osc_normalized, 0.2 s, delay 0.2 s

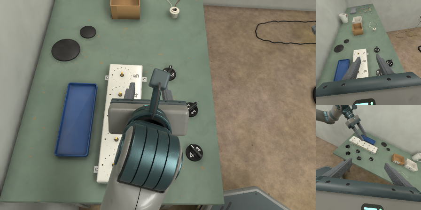R 458 -302 321, 51 54 -67, 79 -60 13, 128. L 624 -10 175, 44 -62 -65, -81 -58 0, 60. Camera 470 217 647, 22 -40 -89, -81 -59 6

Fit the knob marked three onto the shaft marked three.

[0.000, 0.000, 0.000, 0.000, 0.000, 0.000, -1.00, 0.052, -0.239, -0.145, 0.029, 0.015, -0.111, 0.27]
